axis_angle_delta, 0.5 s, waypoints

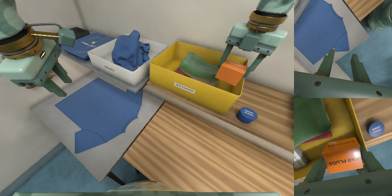R 429 -289 606, 0 0 -100, -71 -71 0, 69. L 340 234 608, 21 1 -98, -98 0 -21, 36. Base. Head 0 48. Camera 98 0 826, 67 0 -74, 0 -100 0

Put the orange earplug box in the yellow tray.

right position: 0.8 2.6 -1.9; rotation: 0.03 -0.03 1.00 10.9; gripper: 6.7
left position: 0.0 0.0 0.0
base: 0.0 0.0 0.0
